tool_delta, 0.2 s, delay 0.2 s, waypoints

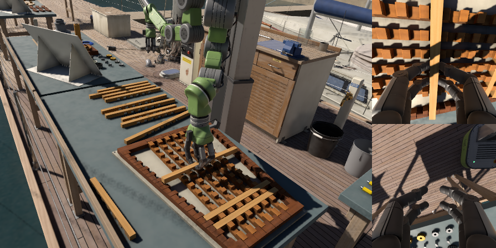R -207 547 1835, 0 100 0, 28 0 -96, 23, tips 18 -19 146, 18 19 146, -18 19 146, -18 -19 146. L 87 588 706, 8 99 -11, 60 -14 -79, 11, tips 19 14 145, 18 -13 146, -18 -14 146, -18 14 146. Base. Camera 633, 4 52 85, 100 -7 0

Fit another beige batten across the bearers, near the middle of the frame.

R500500500500500500499t500499501i500500500m500500500r500501500 L503497504501502500489t500475487i500536477m500537477r500464477 B500500500
